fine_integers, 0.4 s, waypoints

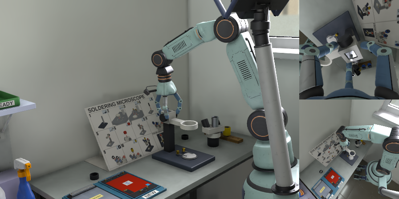R 400 -131 206, -6 -6 -100, 17 -98 5, 65, tips 0 -41 146, 35 20 147, -36 20 147. Base. Camera -146 1405 673, 37 -90 -24, -93 -37 -4
39962,-13121,20566,30728,2580,-973,6549,0,-4106,14648,3485,2033,14660,-3553,2011,14670,0,0,0

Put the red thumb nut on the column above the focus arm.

40407,-14273,25324,30606,4063,-986,6546,0,-4059,14641,3533,2013,14662,-3510,1991,14667,-7,7,0
